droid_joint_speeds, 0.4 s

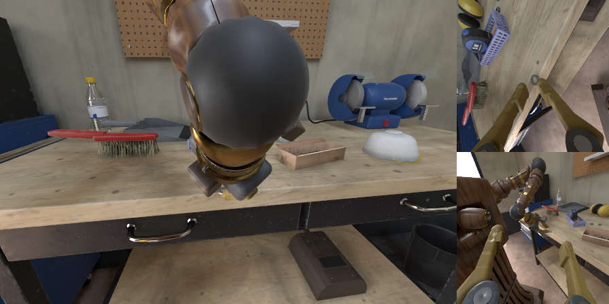R joints 131 18 5 103 -123 87 -125, 402 -97 184, -30 95 -7, 88 25 -41, 100. L joints 113 24 47 141 62 97 110, 367 227 31, 50 50 -70, 3 -82 -57, 18. Torso joints 396. Camera 162 57 180, 74 58 -34, 61 -79 -1

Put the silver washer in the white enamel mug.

[0.00, 0.00, 0.00, 0.00, 0.00, 0.00, 0.00, 0.00, 0.10, -0.15, -0.15, -0.01, 0.02, -0.17, -0.94, 0.82, 0.000]
